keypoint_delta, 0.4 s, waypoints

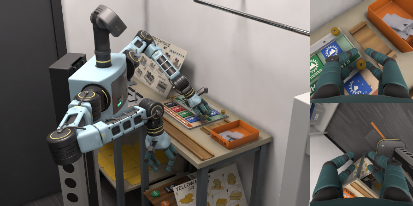R 14 827 1189, 17 98 -4, -96 17 23, 30, tips 19 -23 131, 19 23 131, -19 23 131, -19 -23 131. L 249 978 1853, 61 79 -9, -15 1 -99, 16, tips 19 17 131, 19 -16 131, -19 -17 131, -19 17 131. Base. Camera 1018, -1 44 90, 100 2 0

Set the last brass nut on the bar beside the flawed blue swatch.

R500500500505499499496501501t500500500i500501501m500500500r500499499 L502501509490501476502501483t500500499i500500500m500520492r500483493 B500500500
